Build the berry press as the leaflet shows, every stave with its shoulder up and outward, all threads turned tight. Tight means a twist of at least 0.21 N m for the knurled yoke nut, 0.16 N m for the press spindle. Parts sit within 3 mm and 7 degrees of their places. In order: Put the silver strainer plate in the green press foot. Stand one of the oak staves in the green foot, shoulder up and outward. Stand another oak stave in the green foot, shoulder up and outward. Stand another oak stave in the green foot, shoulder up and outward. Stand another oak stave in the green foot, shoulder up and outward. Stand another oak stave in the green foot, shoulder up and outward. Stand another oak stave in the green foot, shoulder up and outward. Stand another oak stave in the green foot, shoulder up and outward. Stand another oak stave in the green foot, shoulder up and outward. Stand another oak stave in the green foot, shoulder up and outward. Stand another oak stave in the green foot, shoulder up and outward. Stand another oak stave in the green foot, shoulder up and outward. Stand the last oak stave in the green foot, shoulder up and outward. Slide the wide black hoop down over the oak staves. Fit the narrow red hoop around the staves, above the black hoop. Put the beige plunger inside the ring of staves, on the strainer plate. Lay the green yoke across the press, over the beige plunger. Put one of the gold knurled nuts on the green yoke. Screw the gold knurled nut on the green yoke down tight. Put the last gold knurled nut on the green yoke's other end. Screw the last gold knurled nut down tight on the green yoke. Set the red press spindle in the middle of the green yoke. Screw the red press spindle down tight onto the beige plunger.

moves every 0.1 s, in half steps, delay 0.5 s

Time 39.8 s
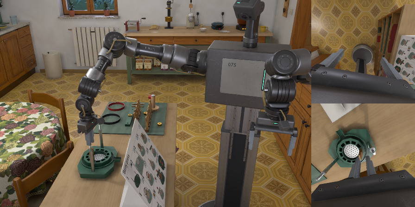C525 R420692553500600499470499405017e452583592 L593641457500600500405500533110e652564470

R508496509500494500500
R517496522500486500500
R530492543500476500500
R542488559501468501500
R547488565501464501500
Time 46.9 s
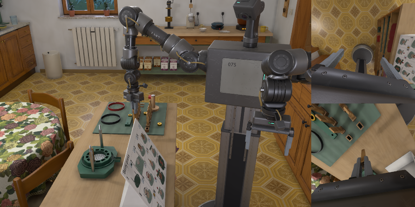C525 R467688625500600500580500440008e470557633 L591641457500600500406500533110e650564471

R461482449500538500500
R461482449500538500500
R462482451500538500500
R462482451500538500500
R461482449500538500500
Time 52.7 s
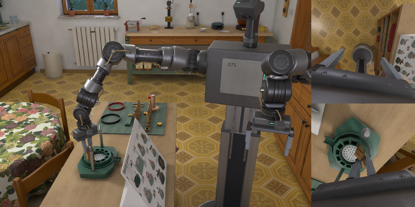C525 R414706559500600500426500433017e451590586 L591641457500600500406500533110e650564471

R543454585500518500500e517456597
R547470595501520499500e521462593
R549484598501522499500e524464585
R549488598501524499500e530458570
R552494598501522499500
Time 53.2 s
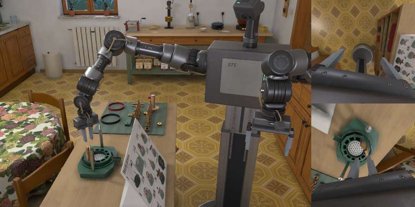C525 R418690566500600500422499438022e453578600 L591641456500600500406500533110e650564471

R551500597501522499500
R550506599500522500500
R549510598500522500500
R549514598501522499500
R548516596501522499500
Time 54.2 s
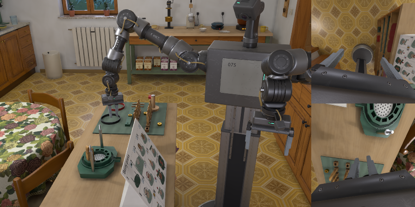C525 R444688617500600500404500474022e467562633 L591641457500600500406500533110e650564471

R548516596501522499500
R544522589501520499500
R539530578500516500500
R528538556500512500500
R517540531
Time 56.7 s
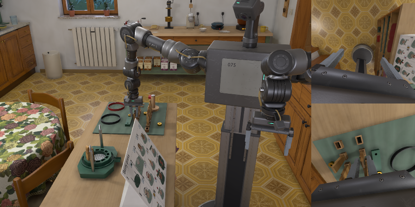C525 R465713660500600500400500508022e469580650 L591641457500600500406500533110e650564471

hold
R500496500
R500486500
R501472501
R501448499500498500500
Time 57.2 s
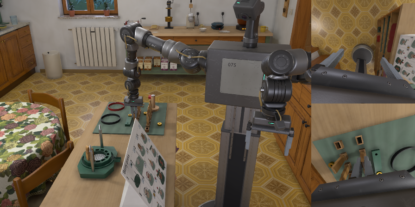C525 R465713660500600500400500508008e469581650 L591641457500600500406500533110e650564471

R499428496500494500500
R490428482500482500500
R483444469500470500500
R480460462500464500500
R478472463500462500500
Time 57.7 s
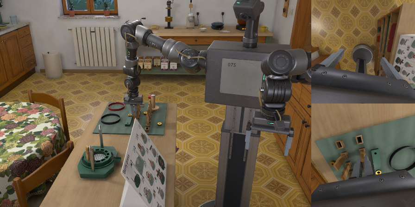C525 R465709660500600500400500508008e470578650 L591641457500600500406500533110e650564471

R478480463499462499500
R480482462499462499500
R480480462499460501500
R481480463499462501500
R480482462500462500500
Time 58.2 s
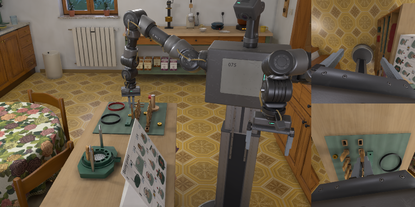C525 R462693653500600500401500485008e474563646 L592641457500600500406500533110e650564471

R478482463500462500500
R478482463500462500500
R478482463500462500500
R480482462500462500500
R480480462499462501500
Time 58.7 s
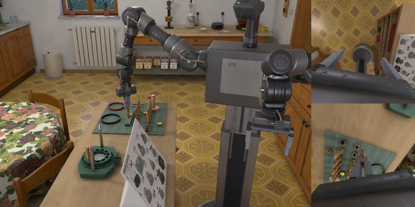C525 R456688643500600500413500451008e474558640 L591641457500600500406500533110e650564471

R480480465499462501500
R478482463500460500500
R480482462500460500500
R480482462500462500500
R480482462500462500500
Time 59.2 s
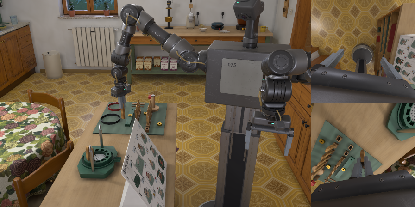C525 R450683632500600500438500421008e473554633 L591641457500600500406500533110e650564471

R480482462500462500500
R478480463500462500500
R478480463499462501500
R480480462499462501500
R481482463500462500500
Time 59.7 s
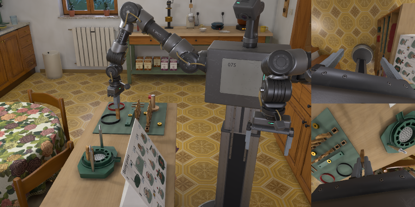C525 R444678622500600500470500404008e472551626 L591641457500600500406500533110e650564471

R480482465500462500500e496492466
R478482463500462500500
R480482462500462500500
R480482462500462500500
R481484463500462500500
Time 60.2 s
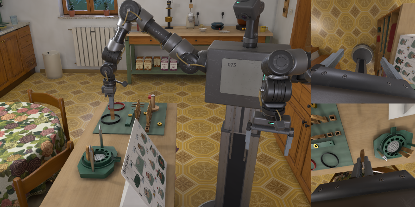C525 R438673612500600500506500400008e471548620 L591641457500600500406500533110e650564471

R478486463499462501500
R478488463499462501500
R478490463500462500500
R480492462500462500500
R480492462500462500500
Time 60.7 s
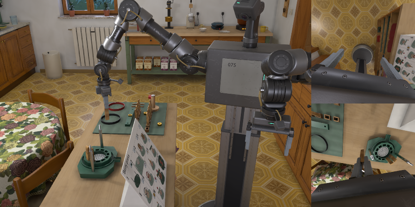C525 R433668602500600500540500409008e471547611 L591641457500600500406500533110e650564471

R480494462500460500500
R478494463500460500500
R481496463500462500500
R480496462499462501500e495506461
R480498462499462501500
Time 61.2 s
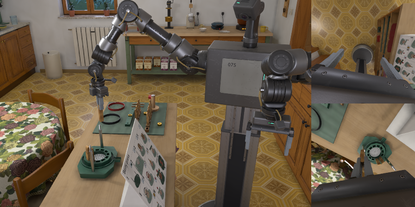C525 R427666593500600500567500426008e470547605 L591641457500600500406500533110e650564471

R480498465500462500500
R478496463500462500500
R478496463500462500500
R480498462500462500500
R481500463500462500500
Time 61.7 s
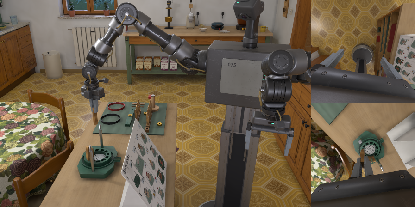C525 R421665582500600500591500458008e468549594 L591641457500600500406500533110e650564471

R481502463499462501500
R480508465499462501500
R481524466500464500500
R483544472500470500500
R490568482
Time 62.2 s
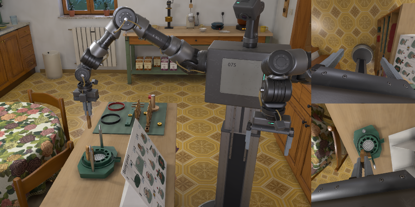C525 R416665572500600500600500492008e466552585 L591641457500600500406500533110e650564471

R498588494499494501500
R500594500
R501592501
R501578501
R501562501
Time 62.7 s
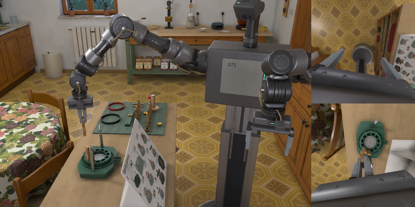C525 R411674564500600500598500520008e462562577 L591641457500600500406500533110e650564471

R500540500
R501524501
R500512500
hold
hold
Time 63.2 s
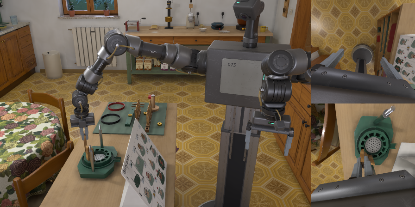C525 R411696564500600500598500521008e456578575 L591641457500600500406500533110e650564471

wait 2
R501504501501500499500
R501508501
R501510501
R501510501
R500510500
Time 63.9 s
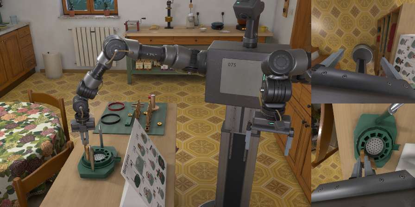C525 R411700564499600500598501521008e455581575 L591641457500600500406500533110e650564471

R501508499
hold
hold
hold
hold
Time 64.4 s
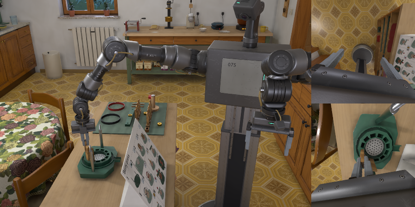C525 R411702565500600500598500521008e455584574 L591641457500600500406500533110e650564471

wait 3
R504506499
R504514499
R503520500
R503520500497500497510
R503512500499500499509
hold
hold
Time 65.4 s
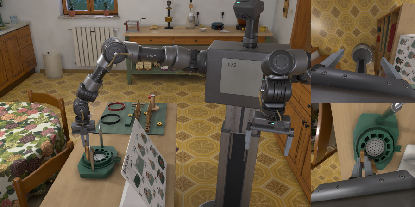C525 R411704565499600501598501521008e454584574 L591641457500600500406500533110e650564471

R500496500
R500486500
R500472500
R504446504
R511426512500502500505
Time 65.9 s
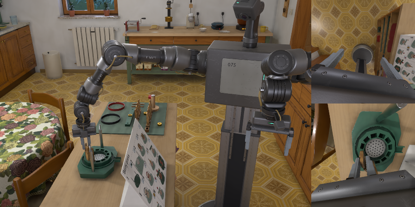C525 R412707564500600500598500521017e454587574 L591641457500600500406500533110e650564471

R529424536500504500500e520422520
R549434561501506499500
R560454577501506499500
R566470583500506500500
R570484588499508499500
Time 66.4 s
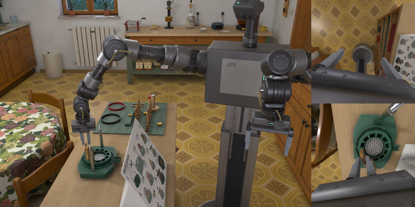C525 R412696565500600500598500520021e456577576 L591641457500600500406500533110e650564471

R570494588500508497500e513468542
R571502589501508499500e509480537
R570506588501508499500e506486537
R571510587500508500500e502494541
R570512588500508500500
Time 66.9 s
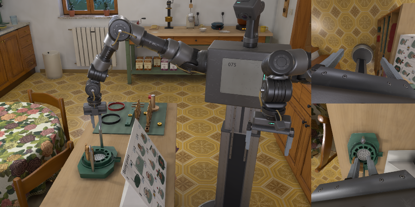C525 R428685585499600499599501514022e461560587 L591641457500600500406500533110e650564471

R570514588501508499500
R568516586501506499500
R570516588500506500500
R570514588500508500500
R570514588500508500500e490530546
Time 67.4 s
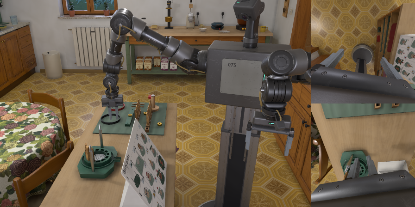C525 R446687609500600500600501507022e463557598 L591641457500600500406500533110e650564471

R570514588501508499500
R570516588501508499500
R570516585500508500500
R566520583500508500500
R559526576500506500500
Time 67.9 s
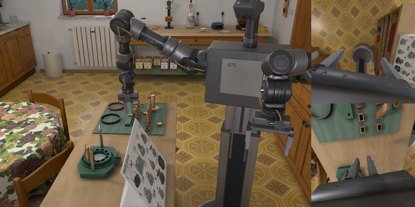C525 R465691632500600500600500500022e461562612 L591641457500600500406500533110e650564471

R542536554500504500500
R525542531
R510536515
R504524504
R501512499
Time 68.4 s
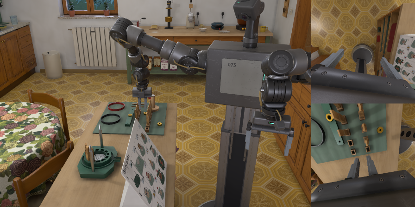C525 R482696654500600500600500493022e458576626 L591641457500600500406500533110e650564471

R501504499
hold
hold
hold
R500500500
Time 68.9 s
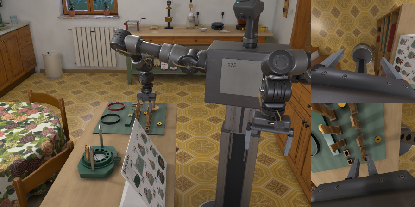C525 R485704658500600500600500493022e457587630 L591641457500600500406500533110e650564471

hold
R499500501
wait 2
R500500500
hold
R500502500
R501508501
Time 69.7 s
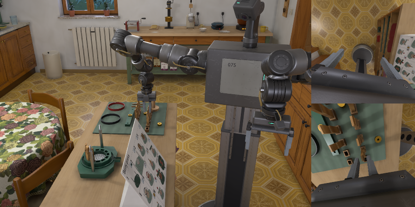C525 R485704658500600500600500493022e457587630 L591641457500600500406500533110e650564471

R501516501
R500528503
R499536501
R500532500
R500522500
R501512499
hold
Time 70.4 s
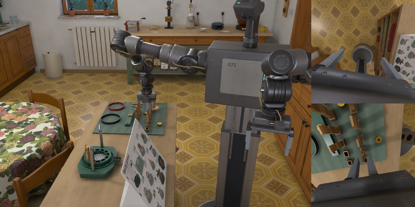C525 R485706659500600500600500493022e456589631 L591641457500600500406500533110e650564471

hold
R500500500500500500478
hold
hold
hold
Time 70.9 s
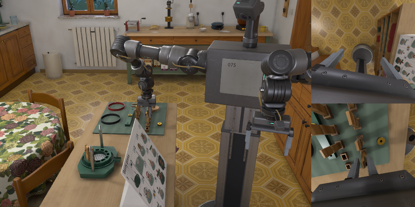C525 R485713659500600500600500493022e456596632 L591641457500600500406500533110e650564471

R500498500
R500486500
R500470500
R499444499500504500500
R496426496500508500500
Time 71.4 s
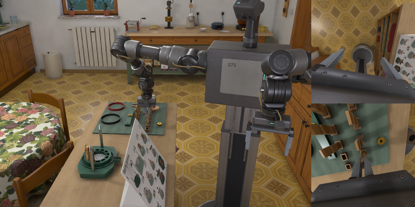C525 R485713659500600500600500492008e456596632 L591641457500600500406500533110e650564471

R487430482500520500500
R478446472500532500500
R472462466500538500500
R470474463499538499500
R468482464499538499500
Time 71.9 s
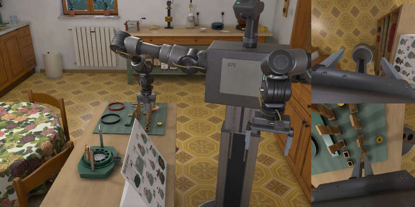C525 R484702658500600500599500490008e457585629 L591641457500600500406500533110e650564471

R470482466500538500500
R471482464500540500500
R471482464500540500500
R471482464500540500500
R471482464500538500500
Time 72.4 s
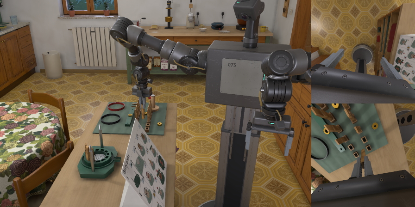C525 R478693650500600500592500462008e459572624 L591641457500600500406500533110e650564471

R471484464500538500500
R470482466500540500500
R470482466500540500500
R471482464500540500500
R471482464500540500500
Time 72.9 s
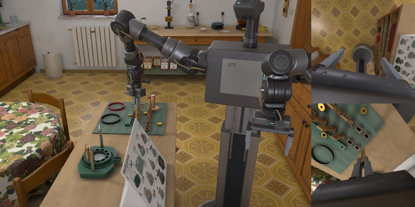C525 R470688640500600500570500429008e462561615 L591641457500600500406500533110e650564471

R471484464500540500500
R468484464500538500500
R468482464500538500500e506484471
R470482463500540500500
R471482464500540500500
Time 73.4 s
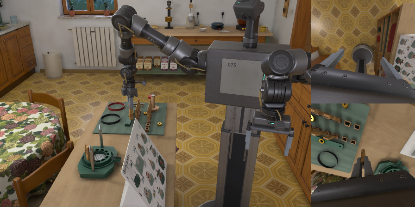C525 R462683631500600500539500408008e465554609 L591641457500600500406500533110e650564471

R471482464500540500500
R472482466500540500500
R471482464500540500500
R471484464500538500500
R468484464500538500500e508492479
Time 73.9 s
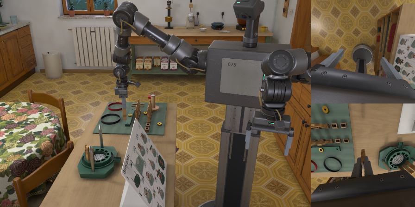C525 R453678621500600500504500400008e467550602 L591641457500600500406500533110e650564470

R470482466500540500500
R471482464500540500500
R471482464499540501500
R471484464500540500500
R471484464500538500500
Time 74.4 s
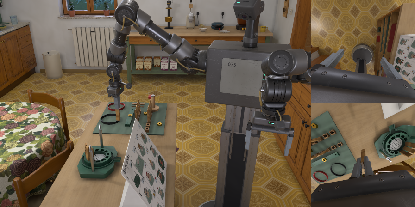C525 R445674611500600500468500405008e469547597 L591641457500600500406500533110e650564471

R470484466501538501500
R470486463500540500500e499500487
R471488464500540500500
R470490466500538500500
R470490466500538500500
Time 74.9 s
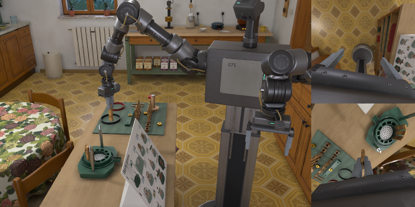C525 R437670602500600500436500423008e471545595 L591641457500600500406500533110e650564471

R471492464500540500500
R471494464499540501500
R471494464499540501500
R471496464500538500500e492512488
R471496464500538500500e491514484
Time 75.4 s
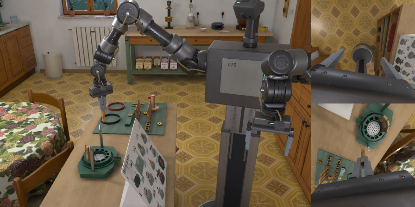C525 R429666592500600500413500451008e470546593 L591641457500600500406500533110e650564471

R471496464500538500500
R471498464500540500500
R470502466500540500500
R470506466500538500500
R474518467500536500500
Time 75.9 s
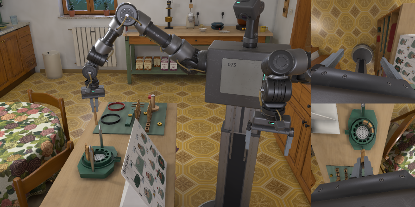C525 R422665584500600500402500482008e469548592 L591641457500600500406500533110e650564471

R476536470499534501500
R484564482499520501500
R493586493e468562485
R499598501501502501500
R501596501
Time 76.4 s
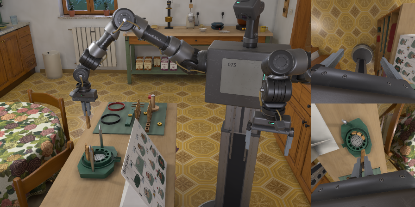C525 R414666574501600500402501519008e465553589 L591641457500600500406500533110e650564471

R501582501
R500562500
R500542500
R503526500
R501512499
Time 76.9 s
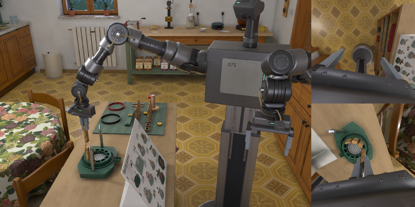C525 R411689571500600501405500532008e456572586 L591641457500600500406500533110e650564471

R500506500
hold
hold
hold
R501502499
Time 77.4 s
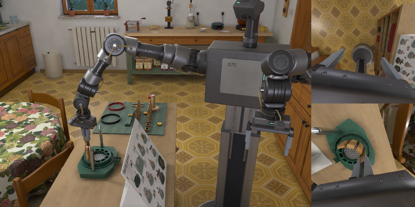C525 R411700571500600500405500531008e453581585 L591641457500600500406500533110e650564471

R501506499
R501510499
R500510500
R500510500
R501508501
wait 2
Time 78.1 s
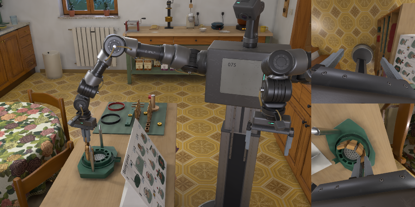C525 R411701571500600500405500531008e453582585 L591641457500600500406500533110e650564471

hold
hold
R501508499
R501514499e498514491
R501518501e498516491
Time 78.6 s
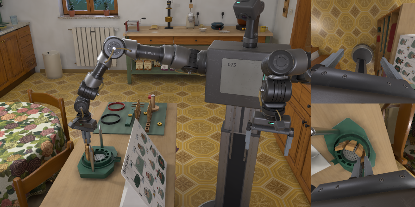C525 R411703571499600500405499531008e453583585 L591641457500600500406500533110e650564471

R501518501499500499510
R500510500499500499509
hold
R501498499
hold
R500488500
R500472500
